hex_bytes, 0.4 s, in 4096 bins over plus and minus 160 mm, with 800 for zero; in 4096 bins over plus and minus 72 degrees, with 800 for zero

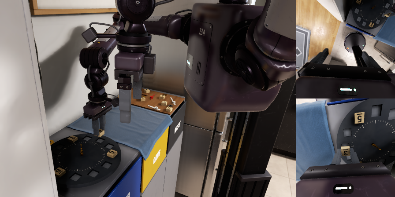R -166 470 740, 1 100 1, -45 1 -89, 27. L -25 211 445, 0 100 0, 15 0 99, 110. Base. Camera 553, 2 40 91, 100 -5 0

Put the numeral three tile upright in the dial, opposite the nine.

8048058A67FE7FD7D8D887FF80C7FD800800800000800800800
